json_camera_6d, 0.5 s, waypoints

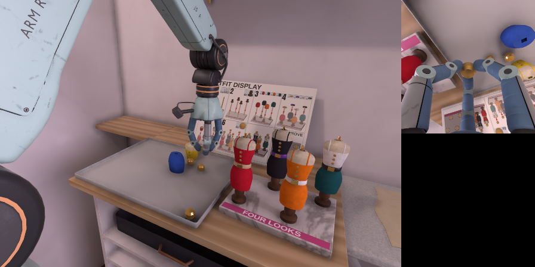R 12 40 639, -3 94 35, -8 -35 93, 20, tips 0 -18 146, 16 9 146, -16 9 147. Base. Camera 385, 3 -93 -36
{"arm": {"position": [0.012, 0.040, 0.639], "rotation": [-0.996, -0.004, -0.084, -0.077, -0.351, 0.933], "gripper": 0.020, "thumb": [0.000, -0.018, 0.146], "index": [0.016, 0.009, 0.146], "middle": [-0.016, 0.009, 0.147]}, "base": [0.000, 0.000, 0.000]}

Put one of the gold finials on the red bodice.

{"arm": {"position": [0.040, 0.009, 0.597], "rotation": [-0.710, 0.226, -0.667, -0.704, -0.270, 0.657], "gripper": 0.005, "thumb": [0.000, -0.010, 0.143], "index": [0.005, 0.003, 0.141], "middle": [-0.004, 0.002, 0.141]}, "base": [0.000, 0.000, 0.000]}
